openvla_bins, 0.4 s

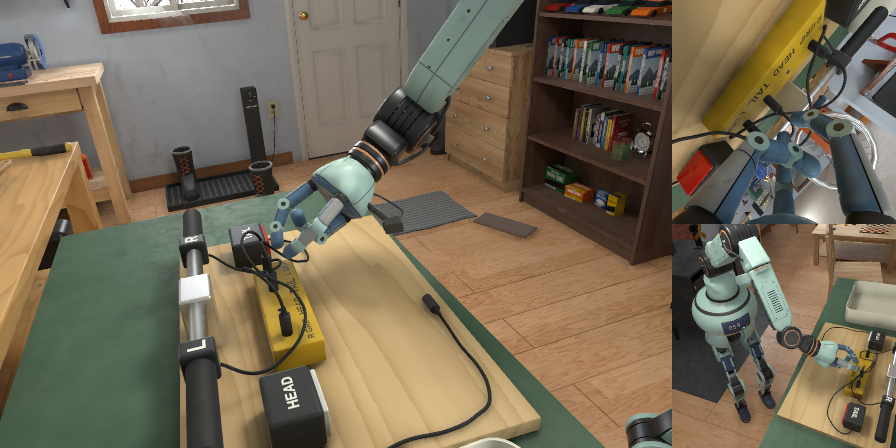R -63 32 692, -66 73 -18, -47 -59 -66, 26, tips 0 28 102, 16 8 146, -15 8 146. Base. Camera 440, -8 -89 -45

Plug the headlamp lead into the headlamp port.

162 107 123 183 108 94 47 128 128 128 128 128 128 128 128 128 128 128 128
